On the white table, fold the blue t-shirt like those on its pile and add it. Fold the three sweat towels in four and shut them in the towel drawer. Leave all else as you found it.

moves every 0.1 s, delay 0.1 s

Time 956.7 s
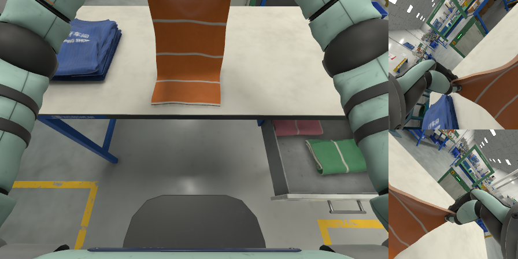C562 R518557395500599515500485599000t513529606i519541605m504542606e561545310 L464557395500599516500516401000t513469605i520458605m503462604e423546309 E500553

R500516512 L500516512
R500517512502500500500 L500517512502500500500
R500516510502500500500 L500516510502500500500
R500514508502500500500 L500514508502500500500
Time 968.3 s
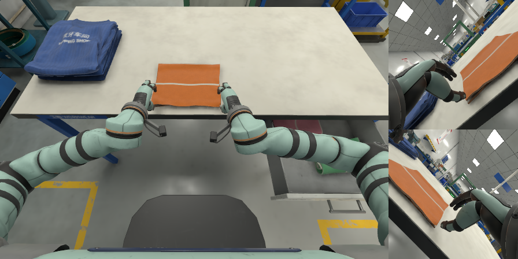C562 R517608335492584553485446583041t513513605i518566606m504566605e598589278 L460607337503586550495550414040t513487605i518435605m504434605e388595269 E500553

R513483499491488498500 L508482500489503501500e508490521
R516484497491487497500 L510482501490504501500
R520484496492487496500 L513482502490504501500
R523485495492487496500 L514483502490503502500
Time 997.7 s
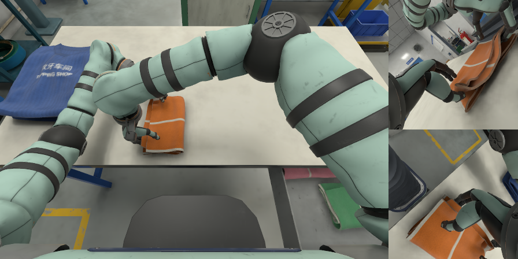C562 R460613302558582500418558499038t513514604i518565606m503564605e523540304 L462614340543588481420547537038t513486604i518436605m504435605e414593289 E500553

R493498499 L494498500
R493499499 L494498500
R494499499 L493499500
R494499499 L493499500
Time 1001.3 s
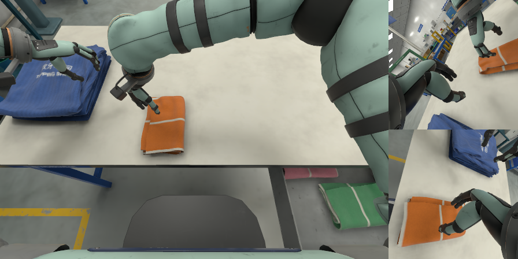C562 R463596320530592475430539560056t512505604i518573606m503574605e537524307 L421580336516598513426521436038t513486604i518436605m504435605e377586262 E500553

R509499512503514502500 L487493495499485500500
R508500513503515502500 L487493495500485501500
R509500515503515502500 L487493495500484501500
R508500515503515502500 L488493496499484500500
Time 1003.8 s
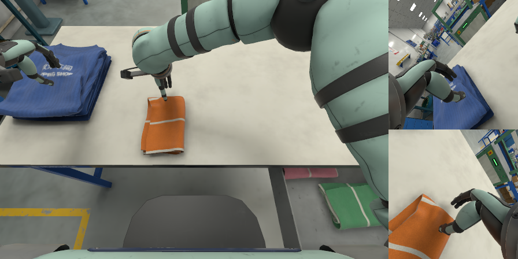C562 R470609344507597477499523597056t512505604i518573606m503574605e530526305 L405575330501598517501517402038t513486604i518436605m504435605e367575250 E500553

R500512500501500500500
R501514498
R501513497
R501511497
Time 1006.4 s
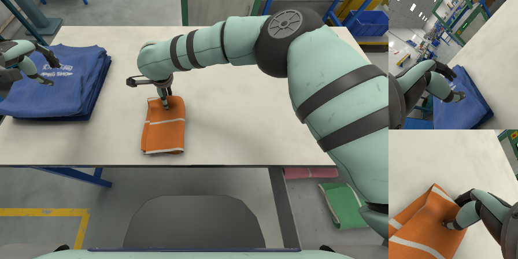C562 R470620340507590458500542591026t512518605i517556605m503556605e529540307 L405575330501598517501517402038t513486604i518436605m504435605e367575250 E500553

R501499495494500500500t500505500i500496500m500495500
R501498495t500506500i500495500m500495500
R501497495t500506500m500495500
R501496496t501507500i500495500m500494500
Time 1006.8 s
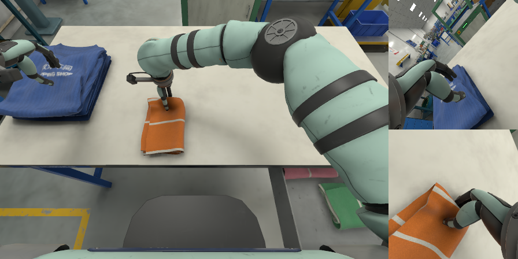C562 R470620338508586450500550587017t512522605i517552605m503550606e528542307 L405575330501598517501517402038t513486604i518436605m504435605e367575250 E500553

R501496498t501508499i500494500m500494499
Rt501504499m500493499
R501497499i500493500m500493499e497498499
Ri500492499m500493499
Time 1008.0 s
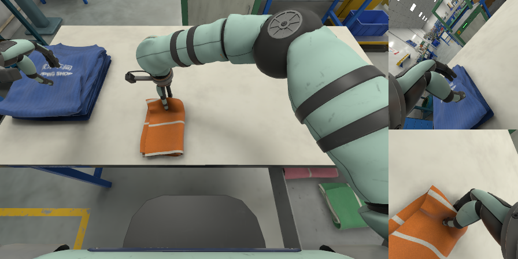C562 R470618338507586450500550587008t512520606i516540605m502542606e529539307 L405574330501598517501517402038t513486604i518436605m504435605e367575250 E500553

R501497499
R501494498
R502490498500500501500m503491496
R502484497
R501480496t503528491
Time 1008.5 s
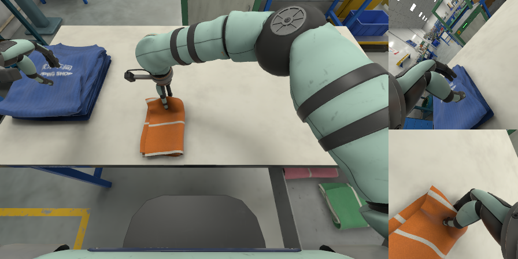C562 R470616337507586450500550587008t512520606i516540605m503542606e529538307 L405574330501598517501517402038t513486604i518436605m504435605e367575250 E500553

R501476496501501501500
R501474494i500488495
R502473494502500501500
R502473493503500501500
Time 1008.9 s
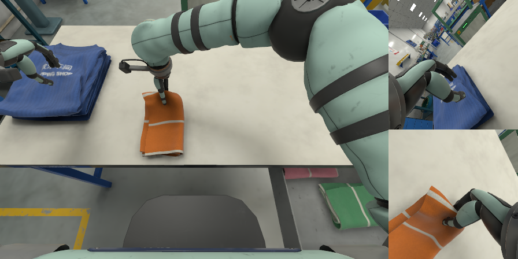C562 R470607336505587451500549587008t512520606i516540604m507541606e532530307 L405574330501598517501517402038t513486604i518436605m504435605e367575250 E500553

R502473493504501501500
R502474493504501501500
R502474491503500501500
R503473490502499501500
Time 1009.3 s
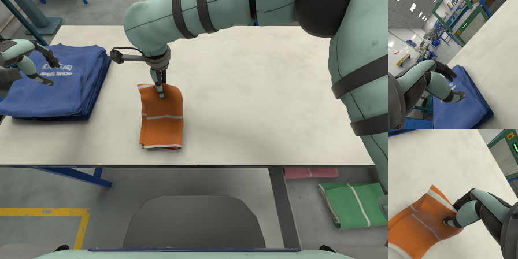C562 R470596333503590457500544590008t513521606i518541605m507541606e535520305 L405574330501598517501517402038t513486604i518436605m504435605e367575250 E500553

R504473490502499501500
R505474490503500501500t502528491e505479493
R506475490503500501500
R507477490502500501500
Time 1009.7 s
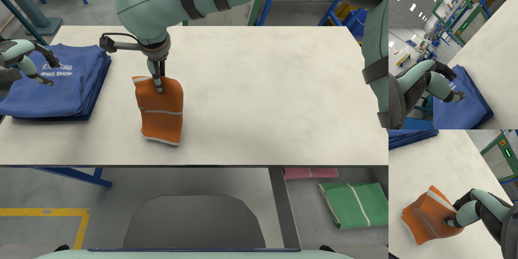C562 R472585330502592461499539592008t513521606i518541605m507541606e539511303 L405575330501598517501517402038t513486604i518436605m504435605e367575250 E500553

R509479490501499501500
R513480491500498500500
R518481492500498500500
R521481492500498500500
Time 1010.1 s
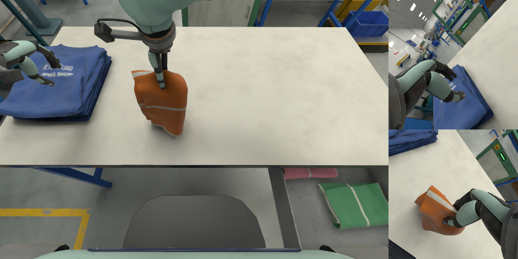C562 R475576326502593463497537593007t513521606i518541605m507541606e545504300 L405575331501598517501517402038t513486604i518436605m504435605e367576250 E500553

R523483492499498500500
R524487492499498500500
R524491493
R524494493500498499500
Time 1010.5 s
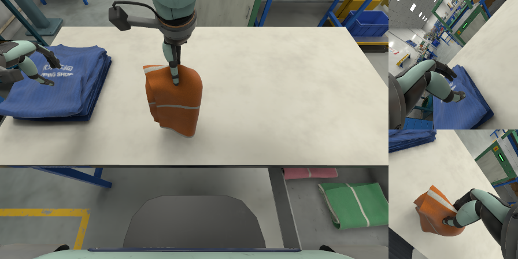C562 R485570323502593463494537593007t513521606i518541605m507541606e556499298 L405575331501598517501517402038t513486604i518436605m504435605e367576250 E500553

R524495494
R524496494500498500500
R525497494
R526497494499498500500
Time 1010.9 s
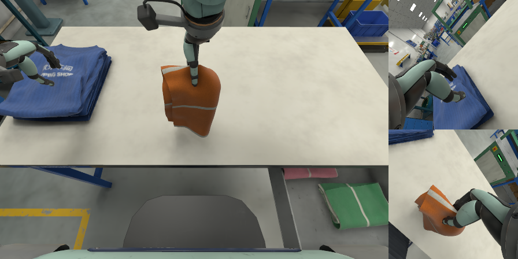C562 R495568320503593463492537593007t513521606i518541605m507541606e566497295 L404575331501598517501517402038t513486604i518436605m504435605e367576250 E500553

R527498494
R527498495500498499500
R526497496500498499500
R526498496
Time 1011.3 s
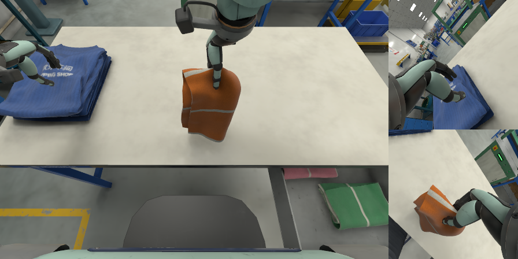C562 R507567318504593463489537592007t513521606i518541605m507541606e577498292 L404575331501598517501517402038t513486604i518436605m504435605e367576250 E500553

R526498496500498500500
R526498496
R527499497500498500500
R526499497
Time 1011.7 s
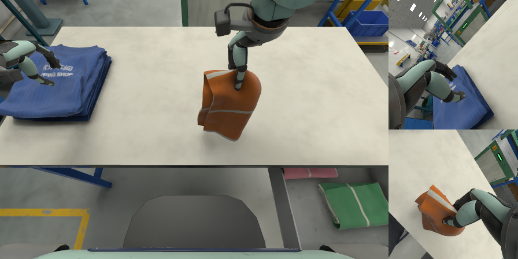C562 R518567317505593463487537592007t513521606i518541605m507541606e588499287 L404575331501598517501517402038t513486604i518436605m504435605e367576250 E500553

R526498497499498499500
R526498498499497499500
R526499498500498500500
R525499498500498500500
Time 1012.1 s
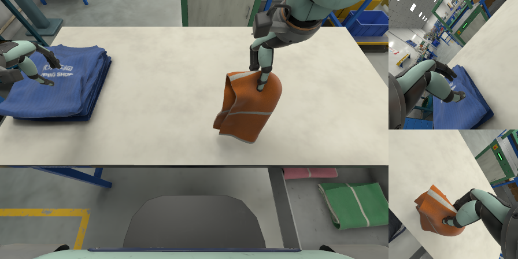C562 R530567316507593463484538591007t514521606i518541605m507541606e598502281 L404575331501598517501517402038t513486604i518436605m504435605e367576250 E500553

R524498498500498500500
R521498498500498500500
R516499499
R511499499500499499500
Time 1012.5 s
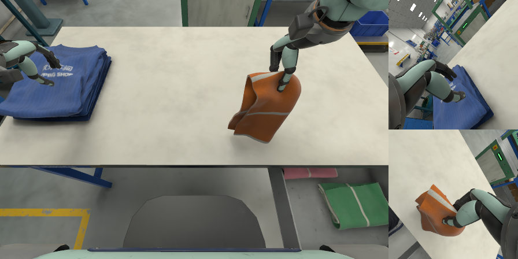C562 R540567316507593463481537591007t514521606i518541605m507541606e606506275 L404575331501598517501517402038t513486604i518436605m504435605e367576250 E500553

R506498499
hold
hold
hold
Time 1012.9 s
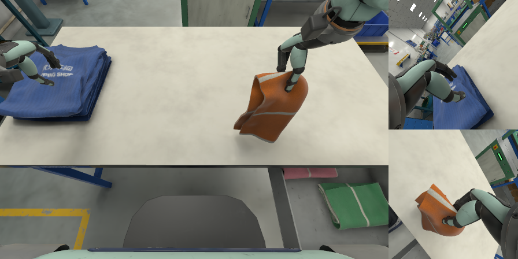C562 R543567316508593463481538591007t514521606i518541605m507541606e608507273 L404575331500598517501517402038t513486604i518436605m504435605e367576250 E500553

hold
hold
hold
hold
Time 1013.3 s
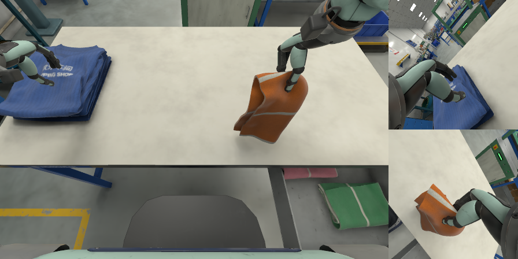C562 R543567316508593463481538591007t514521606i518541605m507541606e608507273 L404575331500598517501517402038t513486604i518436605m504435605e367576250 E500553

hold
hold
hold
hold
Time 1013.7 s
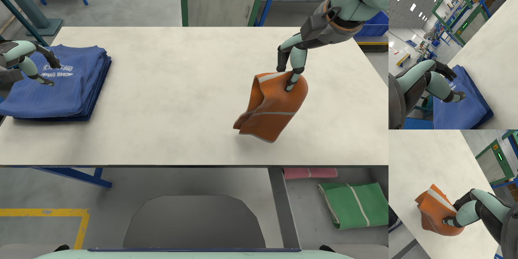C562 R543567316508593463481538591007t514521606i518541605m507541606e608507273 L404575331500598517501517402038t513486604i518436605m504435605e367576250 E500553

hold
hold
hold
hold
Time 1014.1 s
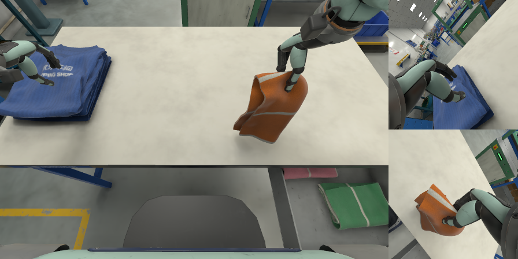C562 R543567316508593463481538591007t514521606i518541605m507541606e608507273 L404575331500598517501517402038t513486604i518436605m504435605e367576250 E500553

hold
hold
hold
hold
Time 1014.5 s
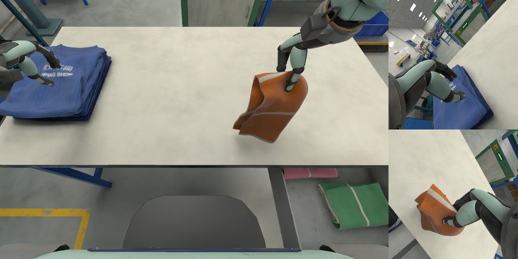C562 R543567316508593463481538591007t514521606i518541605m507541606e608507273 L404575331500598517501517402038t513486604i518436605m504435605e367576250 E500553

hold
hold
B497502497
B489507488
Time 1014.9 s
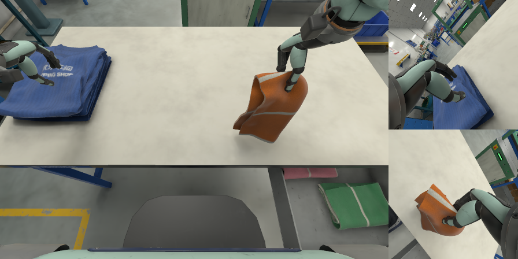C562 R543567316508593463481538591007t514521606i518541605m507541606e608507273 L404575331500598517501517402038t513486604i518436605m504435605e367576250 E500553

B478514477
B467521466
B459527457
B454531451
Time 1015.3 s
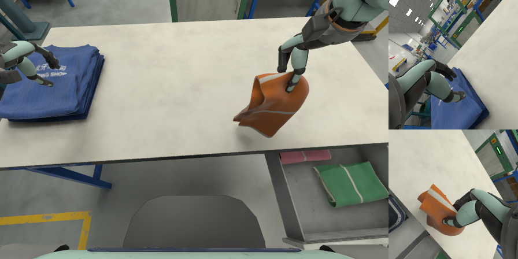C563 R543567315508593463481538591007t513521606i518541605m507541606e608506275 L404575329500599517501517401038t513486604i518436605m504435605e366575248 E500553

B452532448
B452532449
B455530453
B462525459
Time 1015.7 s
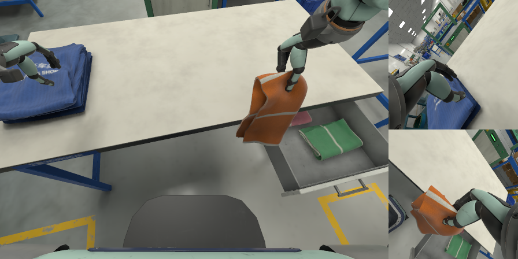C562 R543567316508593463481537591007t512522606i518541605m507542606e608507278 L404575331500598518501518402038t513486604i518436605m504435605e368576251 E500553

B470520468
B480513480
B492505491
hold
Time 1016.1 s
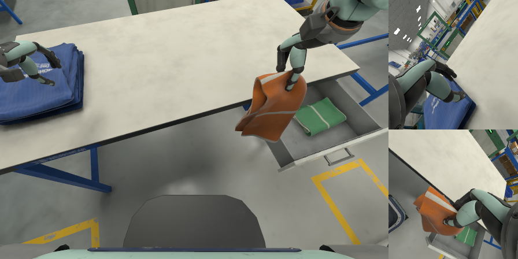C562 R543567317509593464481537591007t512522606i518541605m507542607e609507276 L405575332501598518501518402038t513486604i518436605m504435605e368576252 E500553

hold
hold
hold
hold
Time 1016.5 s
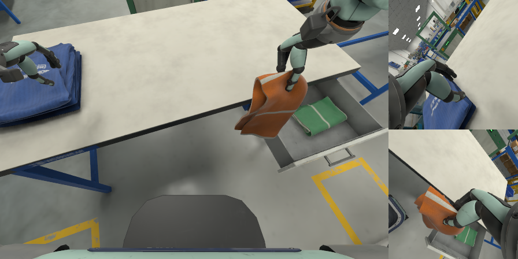C562 R543567316508593463481538591007t512522606i518541605m507542607e607507272 L404575330500599517501517401038t513486604i518436605m504435605e366576249 E500553

hold
hold
hold
E497500
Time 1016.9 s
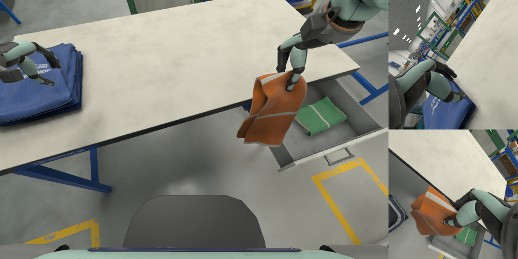C562 R543567316508593463481538591007t512522606i518541605m507542607e608507273 L404575331500598517501517402038t513486604i518436605m504435605e367576250 E500553

E479498
E449496
E416492
E391490
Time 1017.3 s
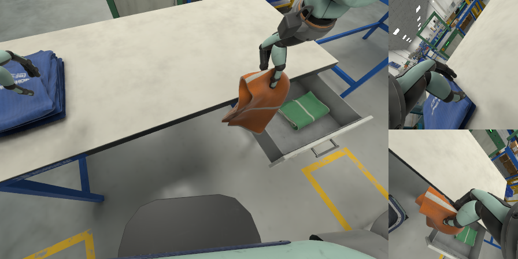C562 R532567321513593465469538588007t512522606i518541605m507542607e602507287 L393575318498598517513517402038t513486604i518436605m504435605e366576234 E493552

E381489
E389490
E413492
E448495
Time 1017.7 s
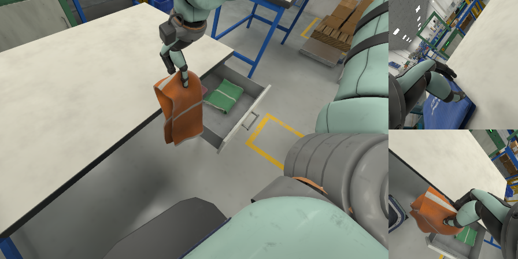C557 R487569328528593475432538563007t512522606i518541605m507542607e565509330 L365577260490598514557517420038t513486604i518436605m504435605e381578172 E464549

hold
hold
hold
hold
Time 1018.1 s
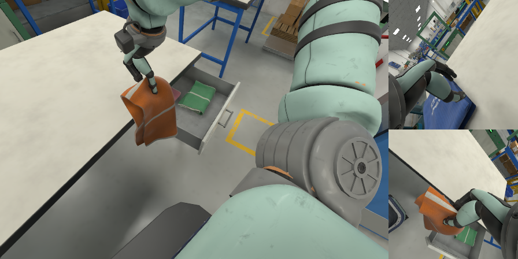C555 R475570326531593479425538554007t512522606i518541605m507542607e552509338 L363577243489598513567517428038t513486604i518436605m504435605e390578159 E457549

hold
hold
hold
hold
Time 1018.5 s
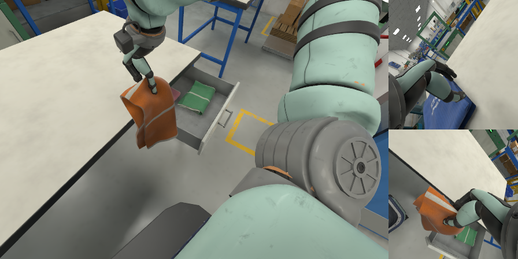C555 R475570326531593479424538554007t512522606i518541605m507542607e552509338 L363577243489598513567517428038t513486604i518436605m504435605e390578158 E457549

hold
R504499503
R508500508499499499500
R511501512
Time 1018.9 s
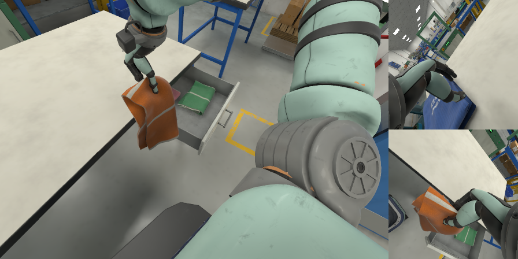C555 R476570328531593479424538553007t512522606i518541605m507542607e553509339 L363577243489598513567517428038t513486604i518436605m504435605e390578158 E457549

R514501515499499499500
R517502517499499498500
R519503518499499498500
R520503518499499497500
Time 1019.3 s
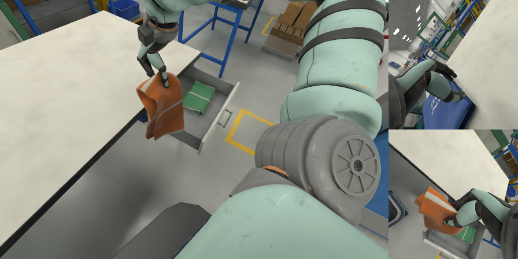C555 R482571335534591477424541551007t512522606i518541605m507542606e558512338 L363577243489598513567517428038t513486604i518436605m504435605e390578158 E457549

R520503517498499497500
R520504515498498498500
R521504514499498498500
R521504514499499498500
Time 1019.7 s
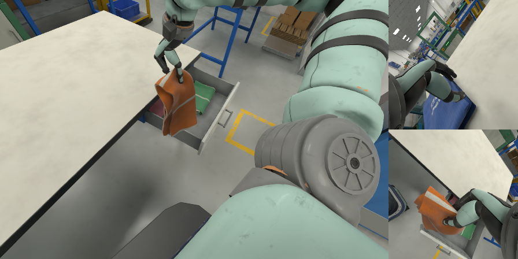C555 R491573342537590476425544548007t512521606i518541605m507541606e566516337 L363577243489598513567517428038t513486604i518436605m504435605e390578158 E457549

R521504513499499497500
R520504512499499497500
R520504511499499497500
R521504510498498498500
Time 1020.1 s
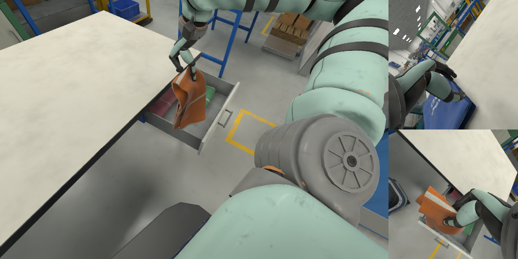C555 R500576348541588475426548546007t512521606i518541605m507541606e572519335 L363577243489598513567517428038t513486604i518436605m504435605e390578158 E457549

R523505509498498498500
R525505508499499497500
R526505508499499497500
R526506506499499497500
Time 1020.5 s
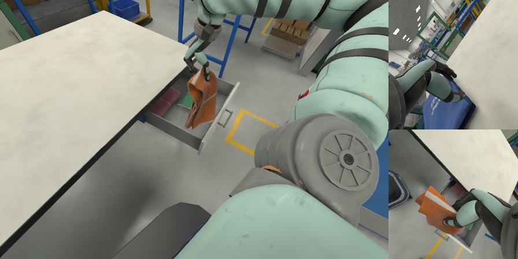C555 R511579352544586474426552543007t512521606i518540605m507541606e578521332 L363577243489598513567517428038t513486604i518436605m504435605e390578158 E457549

R526506505499499497500
R526506504499499497500
R526507502499498497500
R524508500498498497500
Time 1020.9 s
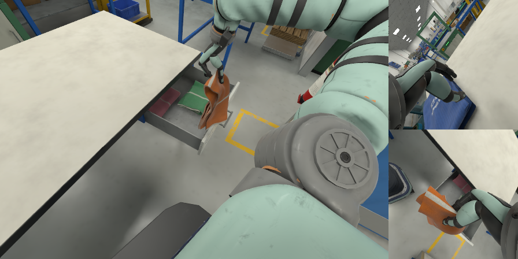C555 R524583355549583473428556541007t512521606i518540605m507541606e585524327 L363577243489598513567517428038t513486604i518436605m504435605e390578158 E457549

R522509499498499497500
R521511497
R521512494499500498500
R521515493499500497500
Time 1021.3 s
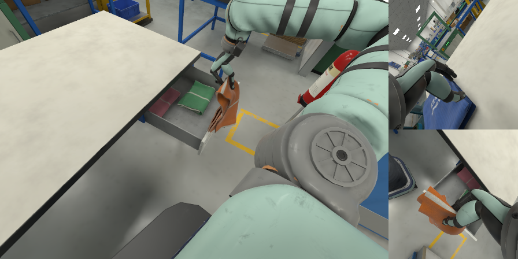C555 R532587354551581472429558539007t512521606i518540605m507541606e589525324 L363577243489598513567517428038t513486604i518436605m504435605e390578158 E457549

R519518493
R513518494499500498500
R507517497
R500515501
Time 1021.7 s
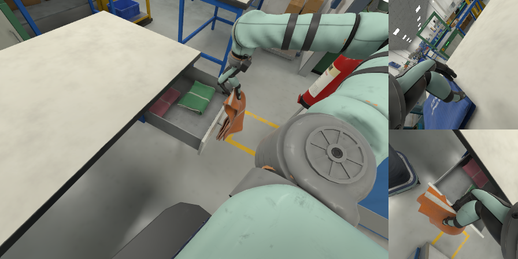C555 R539596352554579471431561538007t512521606i518540605m507541606e592526320 L363577243488598513567517428038t513486604i518436605m504435605e389578159 E457549

R494514503
R487513506
R482512508
R479511510
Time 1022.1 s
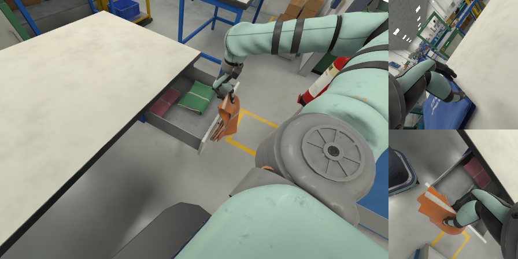C555 R535603354554579470431561538007t512521606i518540605m507541606e588526325 L363577243488598513567517428038t513486604i518436605m504435605e389578159 E457549

R478509511
R481506510e477496516
R485504507e482497512
R492500504e489499507
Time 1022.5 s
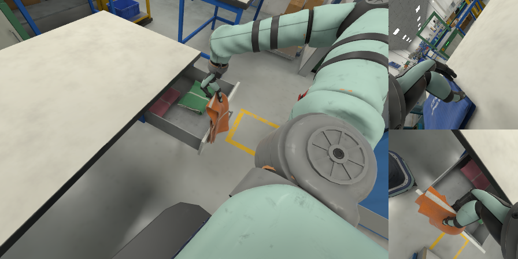C555 R526607359554579470431561538007t512521606i518540605m507541606e579525333 L363577243489598513567517428038t513486604i518436605m504435605e390578158 E457549

hold
hold
hold
hold
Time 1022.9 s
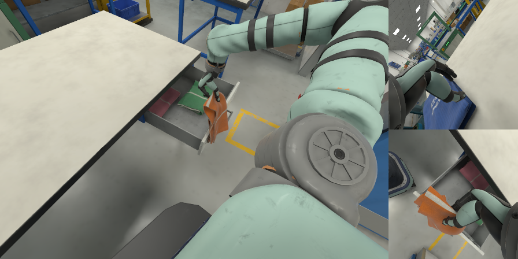C555 R525607360554579471431561538007t512521606i518540605m507541606e576525335 L363577243488598513567517428038t513486604i518436605m504435605e390578158 E457549

hold
hold
R500498498
hold
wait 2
